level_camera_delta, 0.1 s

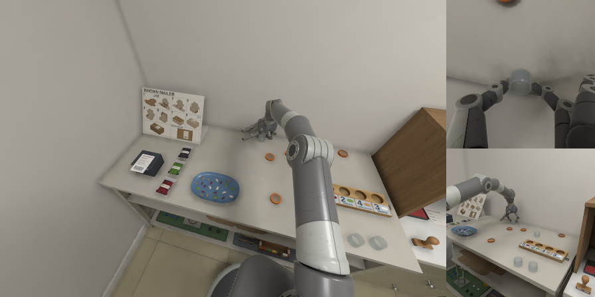R 255 722 788, 0 95 33, -100 0 0, 44, tips 0 -36 176, 30 121 160, 0 31 178, -30 121 160. Base. Camera 764, 0 73 68, 100 0 0

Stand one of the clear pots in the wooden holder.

R500489500500500500484t500509498i500492506m500487496r500492506 B500500500
